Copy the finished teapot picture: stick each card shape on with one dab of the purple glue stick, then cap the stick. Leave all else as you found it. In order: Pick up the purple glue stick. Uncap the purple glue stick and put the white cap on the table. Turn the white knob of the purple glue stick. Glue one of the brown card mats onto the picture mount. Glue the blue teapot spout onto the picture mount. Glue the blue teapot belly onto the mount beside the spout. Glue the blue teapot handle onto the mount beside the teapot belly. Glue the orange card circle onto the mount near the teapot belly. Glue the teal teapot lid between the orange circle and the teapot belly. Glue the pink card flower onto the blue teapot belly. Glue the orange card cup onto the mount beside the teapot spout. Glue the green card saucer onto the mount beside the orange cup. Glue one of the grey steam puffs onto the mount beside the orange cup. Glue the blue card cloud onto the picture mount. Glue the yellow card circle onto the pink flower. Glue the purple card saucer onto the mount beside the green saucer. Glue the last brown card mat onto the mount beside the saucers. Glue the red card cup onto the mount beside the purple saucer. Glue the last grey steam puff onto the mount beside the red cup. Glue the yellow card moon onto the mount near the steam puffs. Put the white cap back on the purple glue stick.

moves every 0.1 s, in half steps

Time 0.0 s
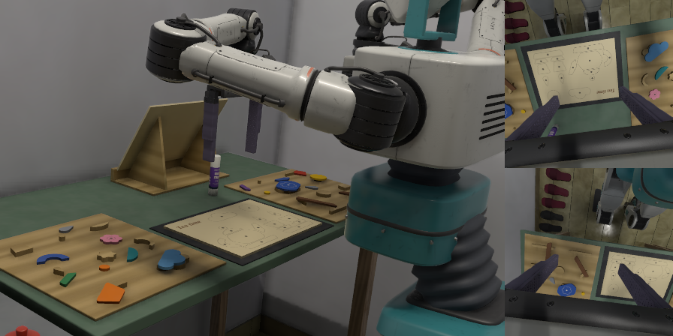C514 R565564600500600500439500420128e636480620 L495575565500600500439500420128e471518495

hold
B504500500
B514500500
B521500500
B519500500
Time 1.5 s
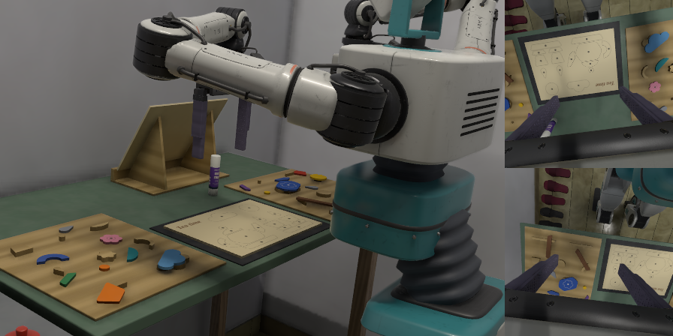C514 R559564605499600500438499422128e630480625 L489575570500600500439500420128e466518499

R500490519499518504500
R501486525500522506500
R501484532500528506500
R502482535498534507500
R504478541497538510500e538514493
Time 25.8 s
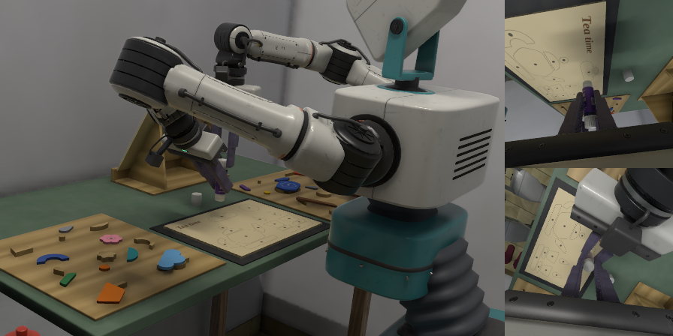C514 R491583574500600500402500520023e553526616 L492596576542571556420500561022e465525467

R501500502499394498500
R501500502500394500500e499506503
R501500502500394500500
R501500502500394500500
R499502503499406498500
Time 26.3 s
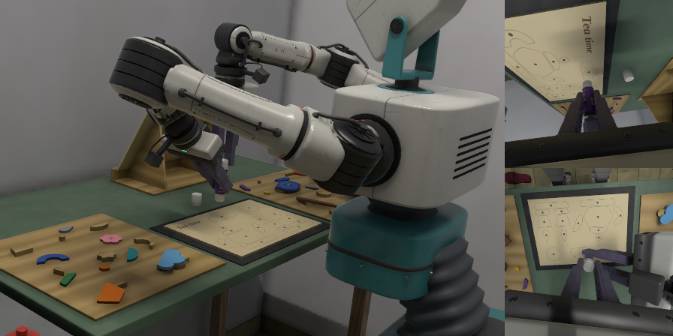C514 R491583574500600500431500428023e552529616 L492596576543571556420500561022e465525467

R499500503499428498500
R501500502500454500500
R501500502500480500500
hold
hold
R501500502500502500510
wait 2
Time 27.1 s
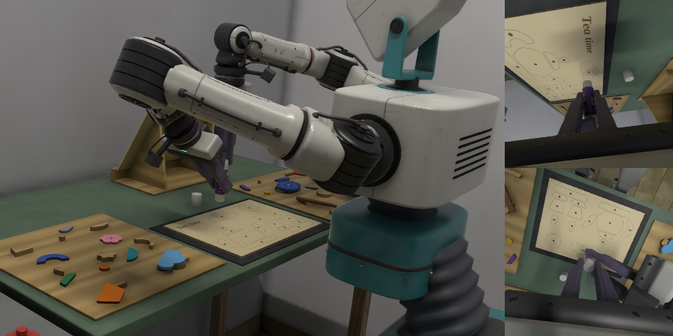C514 R491583574500600500455500411023e551530616 L492596576543571556420500561022e465525467

hold
hold
hold
hold
R500488500
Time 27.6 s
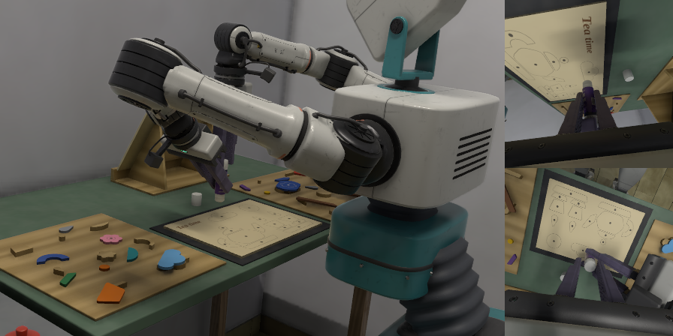C514 R491583575500600500454500411033e551530616 L492596576543571556421500561022e465525467

R501474502
R513456508500496500500e517470505
R531450521499492503500e535456521 L501500497
R554480542499488504500e558478554 L509500490500502500500
R574520556499484503500e572510576 L522504477500504500500
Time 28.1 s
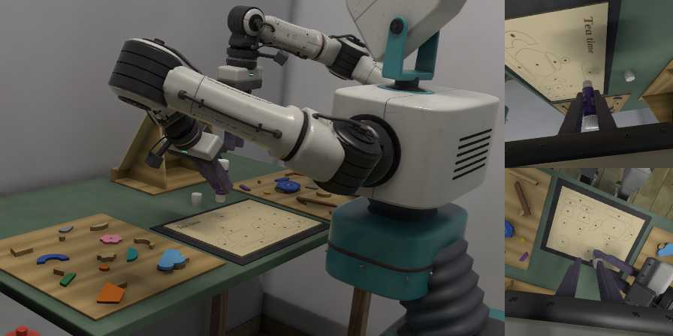C514 R498574580498600500459499409033e559524622 L493596575543571556421500561022e465525466

R582544562499482503500 L537508457500506500500
R581548560499482504500 L550508439500508500500
R581550558499482504500 L560508430500510500500
R581550558499482503500 L561510429497512499500e509520442
R581550560501482502500 L560512430497512499500e508534440
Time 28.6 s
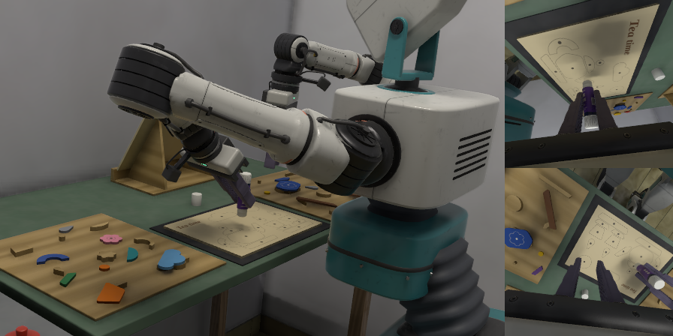C514 R520588596493600498476497403033e584534642 L506598559547571553426500567022e467527452

R579550561501482502500 L555510435500510500500e511536443
R581550560499482503500 L542506453500508500500
R579550559499484504500 L526504471
R575550556501484504500 L510502488
R570548551501484504500 L502502495
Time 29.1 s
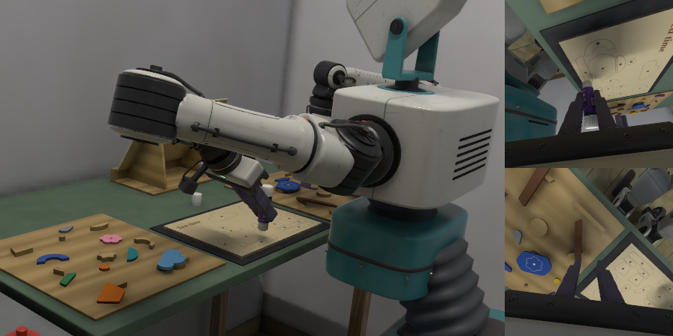C514 R542602613489599497493496400033e617545648 L516600547550571550429500571022e469532442

R550538537501488502500
R527526522502494499500
R512512509502498499500 L498500501
R503504503
R501500502500500500500
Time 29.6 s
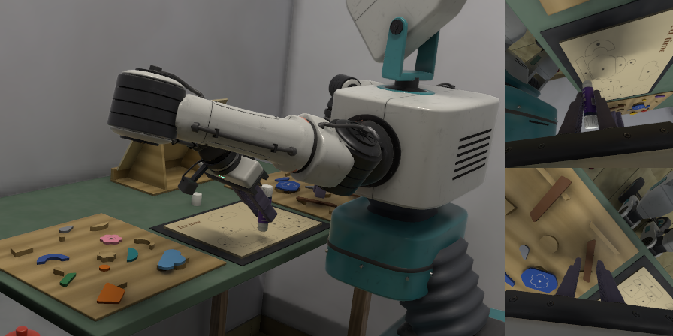C514 R550608618488599497499497400033e629548646 L516600547550571550430500571022e469532442

hold
hold
R497512499 L503518501
R495524498 L503536501e491524505
R496524499 L501532502e492526507
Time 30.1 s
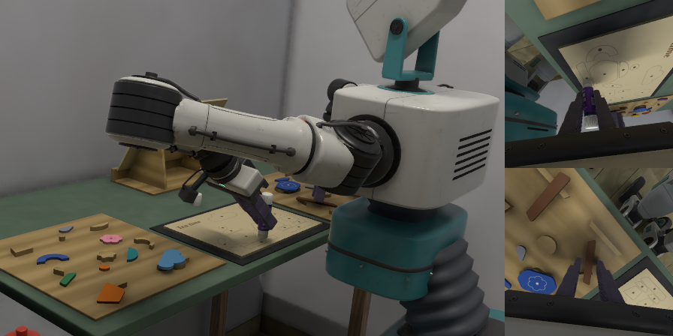C514 R550611618488599497499497400033e628549646 L516605547550571550430500571022e468535443

R497516499 L500520500
R500508500 L500510500500500500500
R500502500
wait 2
R500500500500500500480
hold
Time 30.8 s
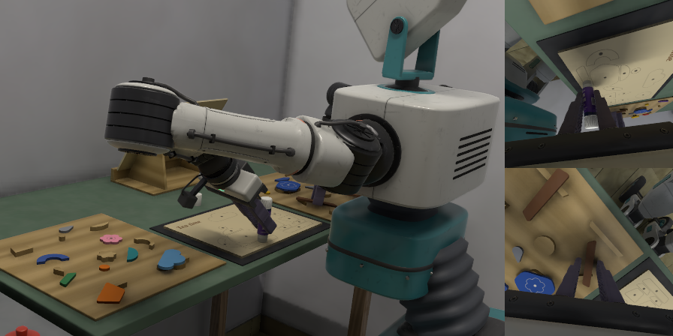C514 R549613618488599497499497400032e628550646 L516606548550571550430500571022e468536444

hold
hold
hold
hold
R498492501499500498495 L500496500
R498480501 L500484500
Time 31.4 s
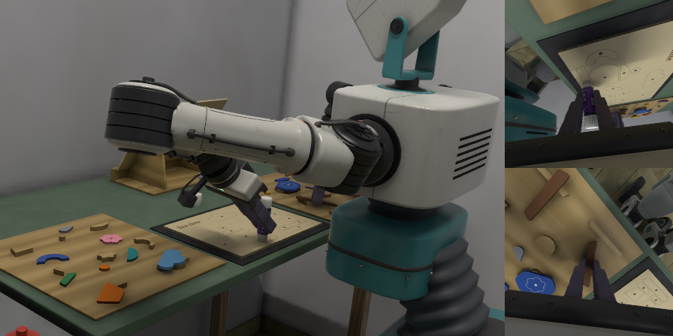C514 R549612618489599497499497400016e628550646 L516606548550571550430500571022e468536444

R492464484499516498500 L486468490
R480448456497548497500 L459458474
R468452429494570494500 L437464461
R459478411494578494500 L427482456
R455496404494584494500e381476494 L431498457
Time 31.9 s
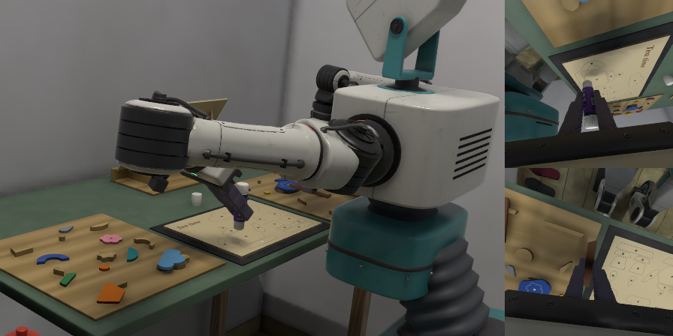C514 R541602601492600499447495416016e609545648 L502598539550571550430500571022e474539432

R453502400492586495500 L450504467
R452502396492588495500 L467504480
R449504393494592496500 L484502491
R447504389496596495500 L495500498
R446504387497596497500e382474426
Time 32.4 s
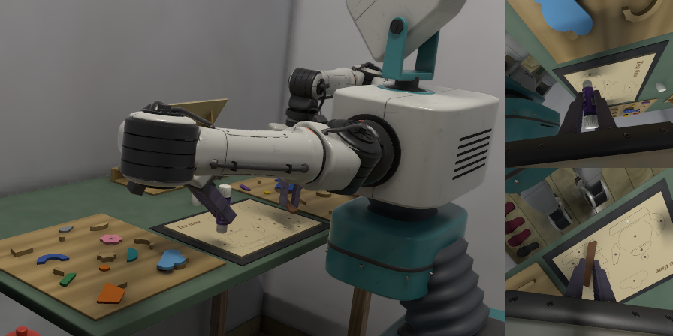C514 R527603572497600500401497487016e573539637 L495598535550571550430500571022e476542428

R446504387497596497500e396472419
R450510391497594497500
R454518402497586499500
R467524431499564498500
R480524463500540500500
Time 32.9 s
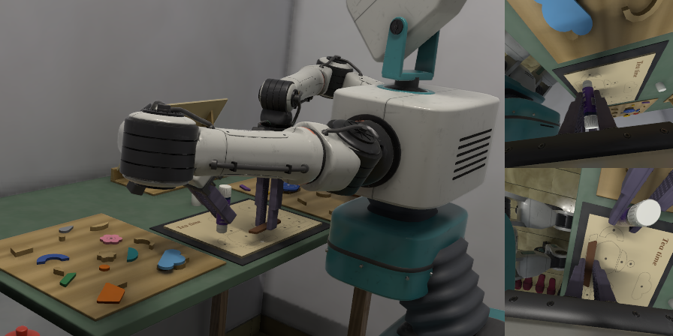C514 R515607547501600501418500558016e549535615 L495598535550571550430500571022e476542428

R490514484498520501500
hold
hold
hold
R500516500500496500500
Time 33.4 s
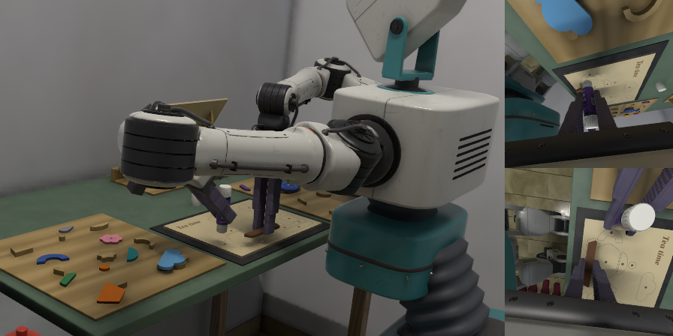C514 R515609546500600500421500562016e548536613 L496598535550571550430500571022e476542428

R500530500500494500500
R499528498
R500518500501498502500
R500510500
hold
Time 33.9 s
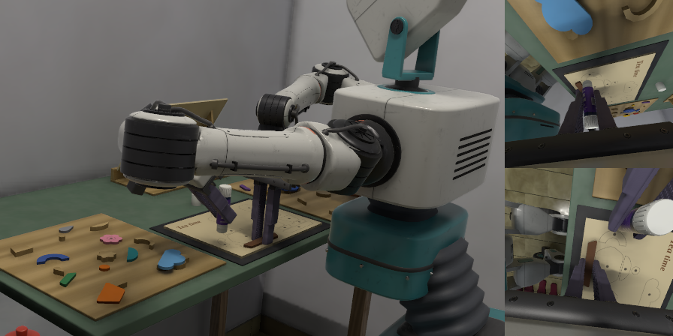C514 R515614546500600500420499560016e547538613 L496598535550571550430500571022e476542428

hold
R500502500499500498516
R500500500
R500500500500500500500
hold
R500496500
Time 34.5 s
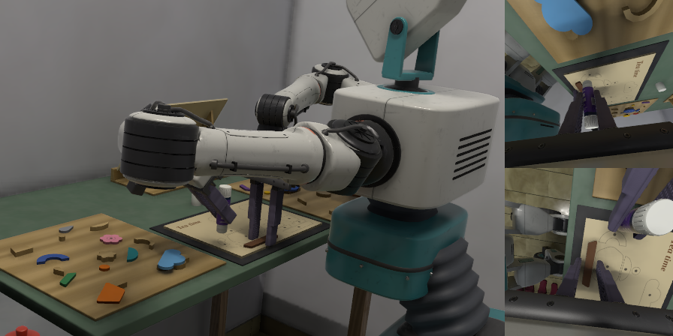C514 R515614546500600500420500560032e547539613 L496598535550571550430500571022e476542428

R500492500 L501500502
R500482500 L507500512
R501472508 L517502528
R505460538 L529502551
R509454573 L539504571e464466571
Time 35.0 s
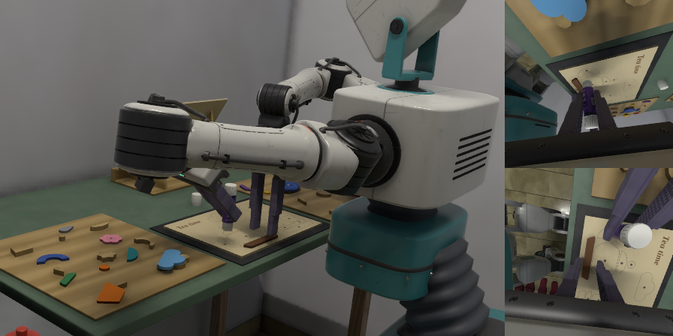C514 R515607549500600500420500560032e550535616 L499599541550571549430500571022e472539434

R514468603500502500500 L547504583e462462584
R517488617 L548504585e467466591
R517500624500502500500 L546504581
R516502626 L542502576
R517500624501502497500 L529502557
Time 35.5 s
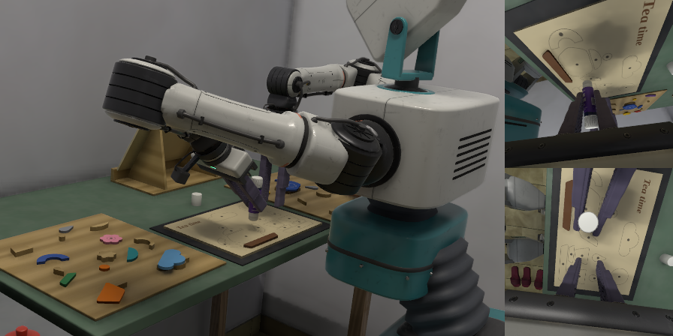C514 R519603581499600499421500561032e572536636 L512600564550571549430500571022e464530460

R517500624501504497500 L519500534
R515500624 L507500514
R515500624 L502500506
R515500624503502501500e571502521
R515500624
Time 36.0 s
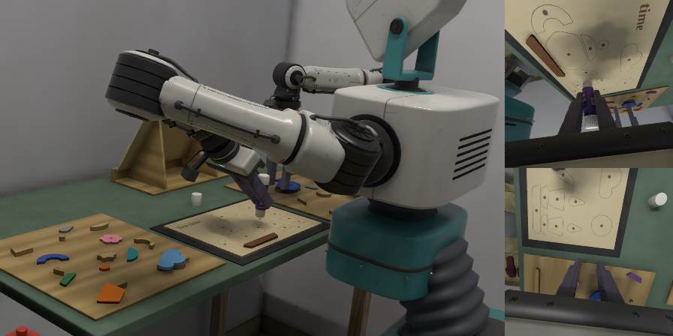C514 R524603616500600499422500563032e594539645 L515600568550571550430500571022e464529466

R515500624500502500500
R515500624
R515500624502502499500
R517502624
R515508618503502501500
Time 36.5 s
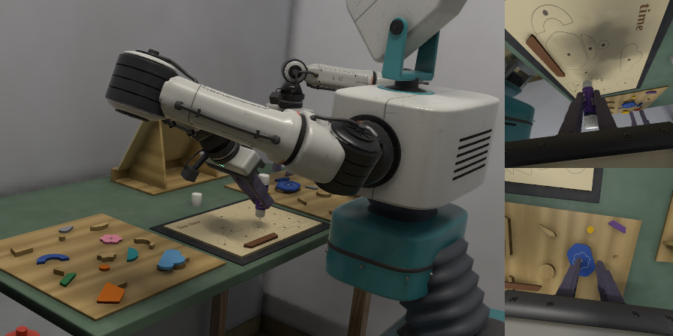C514 R529604651500600499423501564032e604542647 L515600568550571550430500571022e464529465

R512516609503502501500
R508522576502502499500
R502522542
R500514517
hold
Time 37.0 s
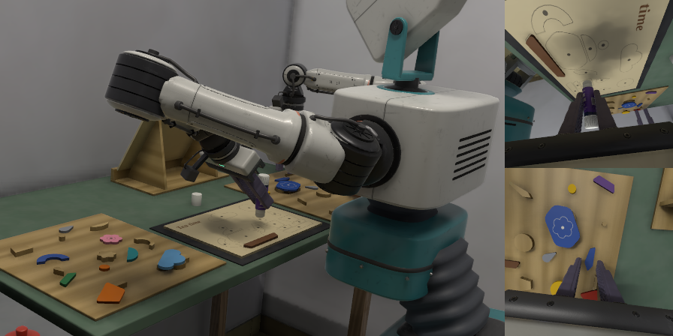C514 R532608669500600499424501565032e604544647 L515600568550571550430500571022e464529465

hold
R498500501
hold
R500502500 L500502500
R500514500 L499518498
R500528500 L499534498
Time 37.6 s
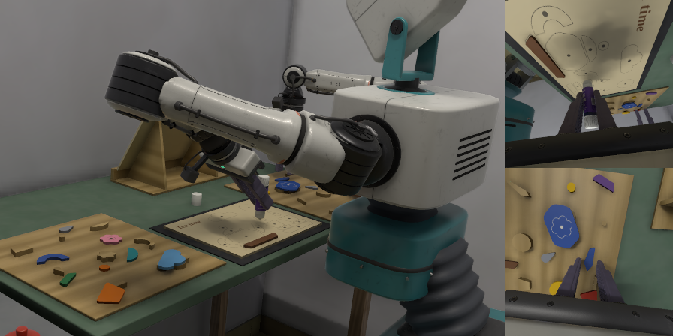C514 R532610669500600500424500565032e604545648 L515602568550571550430500571022e463530466

R500528500 L500532500
R500520500e500500500 L500520500
R500510500 L500510500
hold
hold
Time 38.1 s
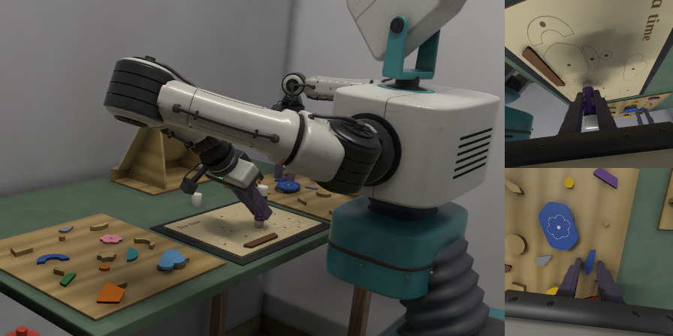C514 R532614669500600500424500565032e604546648 L515606568550571550430500571022e463532467

hold
R500500500500500500483
hold
hold
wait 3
R498498501500500500494 L500502500
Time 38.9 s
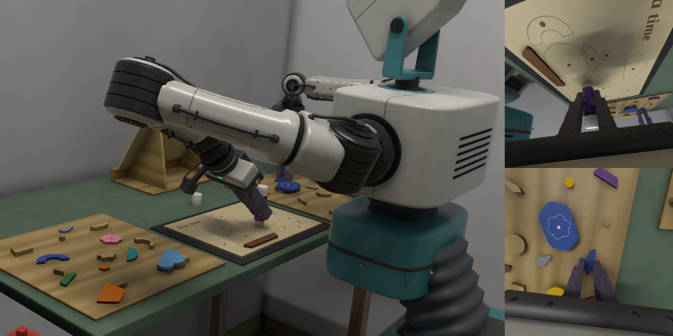C514 R532614669500600500424500565019e604546648 L515606568550571550430500571022e463532467

R498488501 L500492500
R499472496500504500500 L497480497
R495454470500522500500 L484462478
R490444438500540500500 L470456458
R486460407500552500500 L454470438
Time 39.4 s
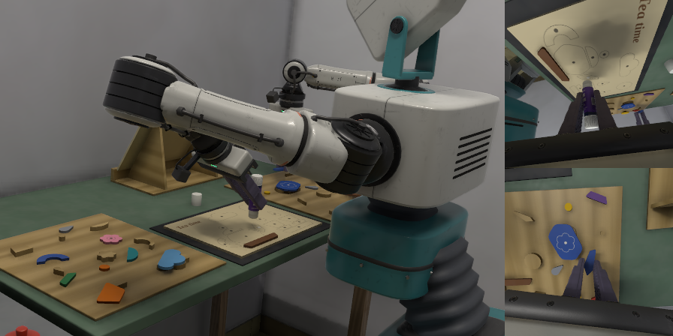C514 R530604660500600500440499580019e604542647 L510599562550571550430499571022e464530459

R481486390500560500500 L443488425
R479498382500564500500 L442498421
R479500378498564501500e470484494 L446502426
R479502378498564501500e463484492 L459504445
R480502380497564499500 L473504467
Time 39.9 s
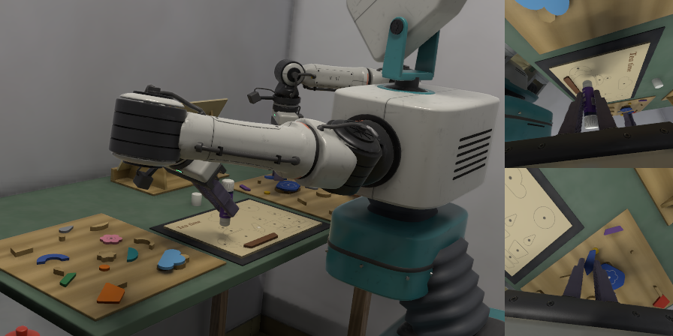C514 R524603627500600501495499600019e598539646 L496598544550571550430500571022e471538437

R478502380497564499500 L486502486
R478500380498564501500
R480500380498564501500
R480500380498564501500 L500500500
R478500380500564500500e423474458
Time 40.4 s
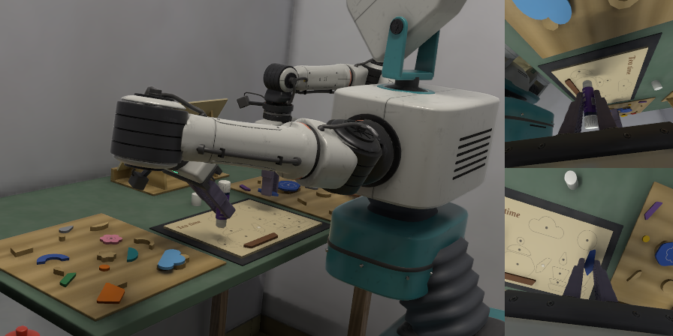C514 R518603593500600500553500585019e579536640 L495598543550571550430500571022e472539436

R479502382500564500500
R480510386498562501500
R482518398499556503500
R487522428498542501500
R492522460498526501500
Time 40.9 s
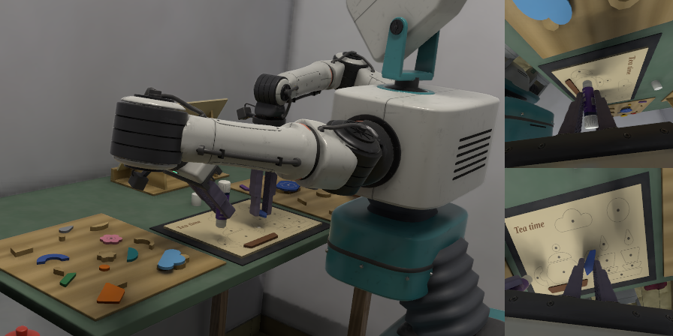C514 R513607567501600500587499550019e560532626 L495598542550571550430500571022e472539436

R496516484498514501500
hold
hold
hold
R502514499
R501528497
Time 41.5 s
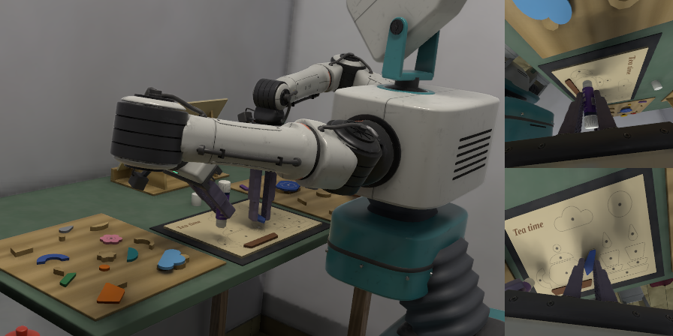C514 R513610566500600500589500546019e558533625 L495598543550571550430500571022e472539436

R501528497
R500518500
R500508500
R500504500
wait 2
R500502500502500499540
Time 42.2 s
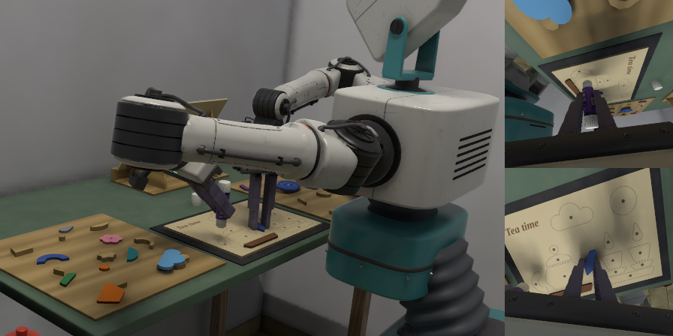C514 R513614565500600500589500546019e558536625 L495598543550571550430500571022e472539436

R500500500502500499540
R500500500500500500540
R500500500500500500540 L503500501
R500496500500500500540 L512500510
R500492500500500500540 L525502521
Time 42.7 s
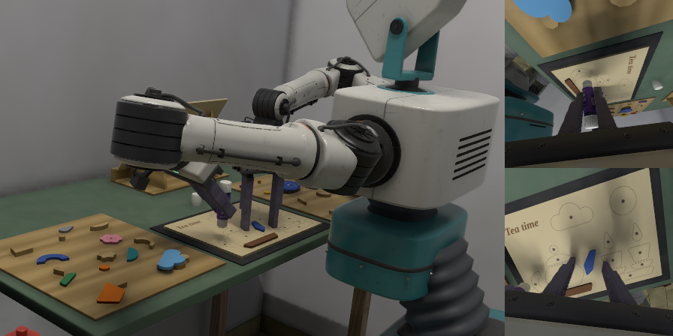C514 R513614565501600500589499546059e557535625 L496598543550571550430500571022e471539436

R501482502500500500534 L543506537
R500470506500496500500 L556508548e479474554
R507458538500480500500 L548506540e484476549
R518456572500462500500 L531502527
R523470600500450500500 L515502512
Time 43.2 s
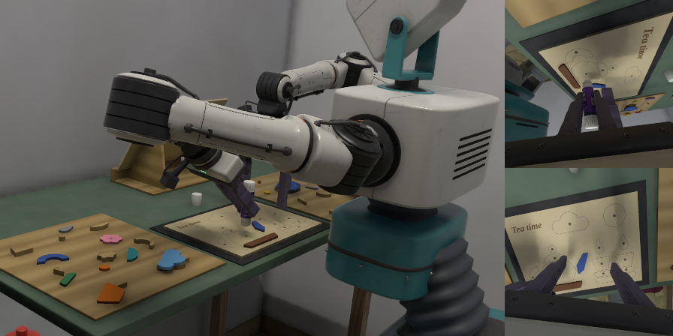C514 R515605574500600500580500560093e564532630 L508600553550571550430500571022e467534447

R524488615500446500500 L505500502
R527500622500444500500 L500500500
R527502622500442500500
R527500622502442499500
R527500622502444499500
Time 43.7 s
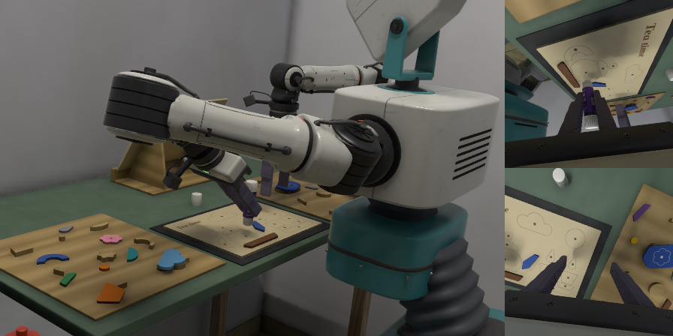C514 R523603607499600500539500592093e589537644 L508600554550571550430500571022e467534448

R525500623502444499500
R525502623502444499500e562508514
R526506618502444499500e552506509
R524510606500448500500
R517516577500462500500
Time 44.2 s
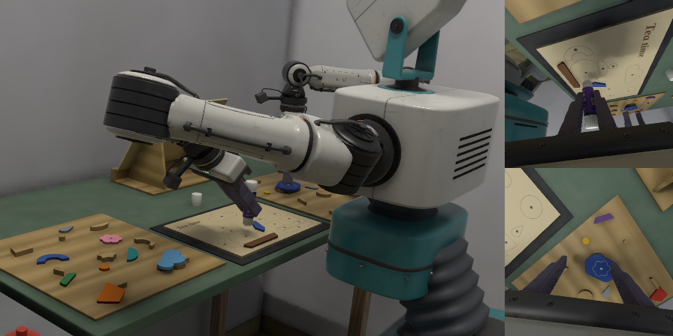C514 R530605640500600499488501599093e605541647 L508600554550571550430500571022e467534448

R509518543502478499500
R502512518502488499500
hold
R500500500
hold
R500502500 L500502500
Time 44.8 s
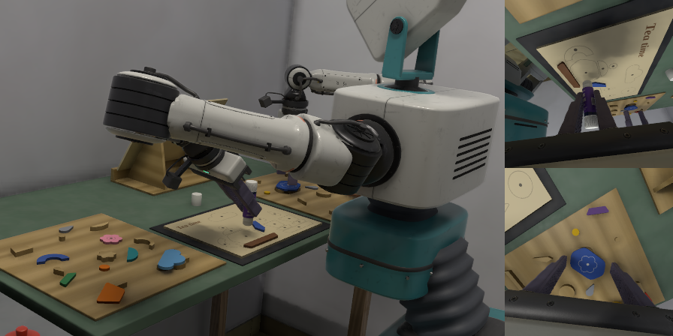C514 R532607646500600500477500597093e607542648 L508600554550571550430500571022e467534448

R499512498 L500518500
R499522498 L500534500
R499522498 L500532500
R500516500 L500520500
R500510500 L500510500
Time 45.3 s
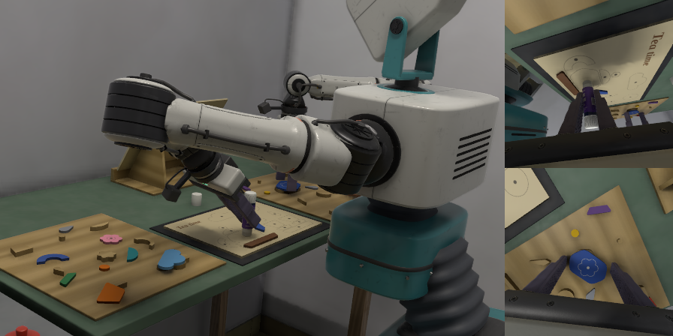C514 R531612646500600500477500597093e607544648 L508606554550571550430500571022e466536449

hold
R500500500
hold
R500500500502500499483
R500500500
hold
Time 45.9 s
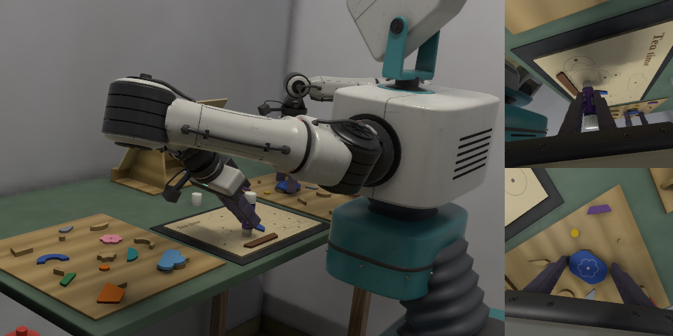C514 R531612646500600501477499597093e606544648 L508606554550571550430500571022e466536449

hold
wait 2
R500498500500500500494 L499502498
R500488500 L499494498
R499474496 L499480496
R493456475500504500500 L488462483
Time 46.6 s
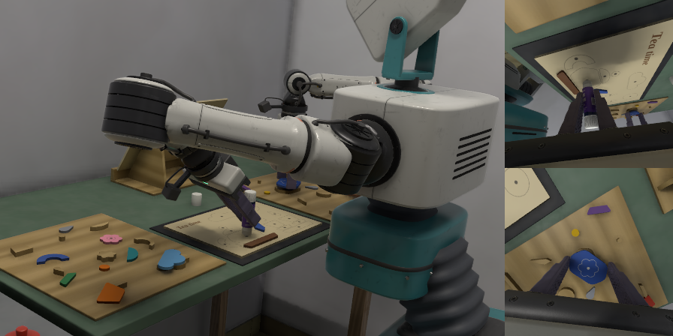C514 R531609645500600501477500597080e607543648 L508604553550571550430500571022e466535448

R485446448500508500500 L472456463500502500500
R477462419500510500500 L458470443
R472486399500512500500e454480491 L447488430
R469498390500514500500 L444498427
R469502390498514501500 L450502431
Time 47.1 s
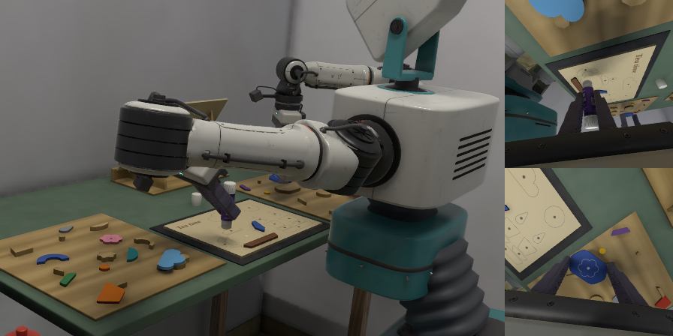C514 R525601623500600501487499599080e596538646 L496598538551571550430500571022e474541431

R469504390498512501500 L463504450
R469504392498512501500 L476502468
R469504392498512501500 L488502485
R469504390498514501500e422486460
R469504390500514500500
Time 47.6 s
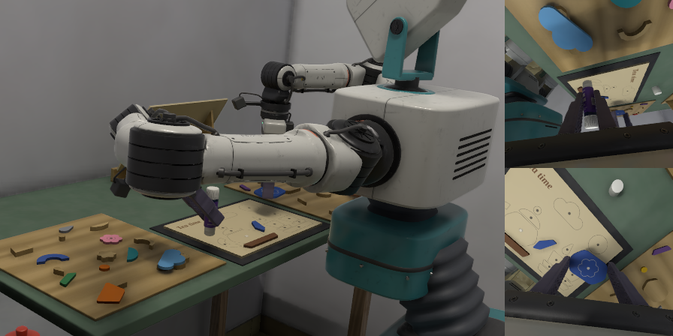C514 R516602592500600501499499600080e575535638 L490598530551571549430500572022e478544425

R469502392500512500500
R469502392498512501500
R469506392498514501500
R471514396499512503500
R474520405499510503500
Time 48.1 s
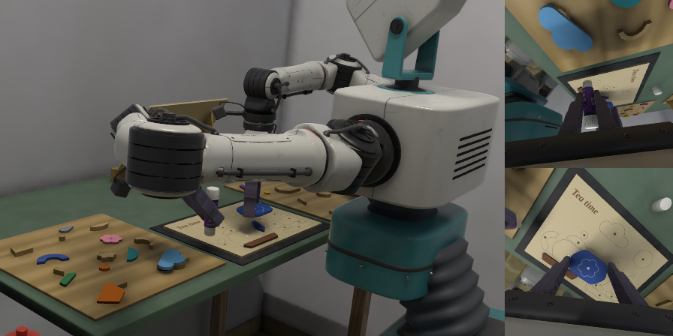C514 R508604564501600501511499599080e554534620 L490598530551571549430500572022e478544425

R481522435498508501500
R490522465498506501500
R495514487
hold
hold
